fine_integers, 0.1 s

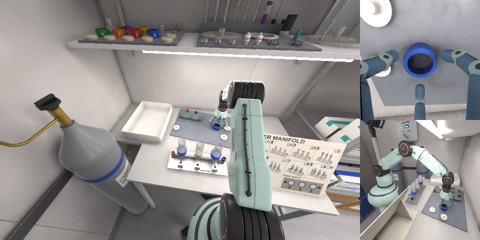R 472 -402 52, 0 -1 -100, 98 21 0, 73, tips 0 -44 146, 39 22 147, -39 22 146. Base. Camera 41 170 724, 63 -35 -69, -48 -87 0
47175,-40246,5153,19657,24418,-32,7327,0,-4443,14618,3895,2199,14672,-3878,2234,14620,0,0,0

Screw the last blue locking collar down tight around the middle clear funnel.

47138,-40270,3971,19193,24787,-31,7323,0,-4485,14614,3913,2182,14669,-3907,2292,14620,10,-5,0
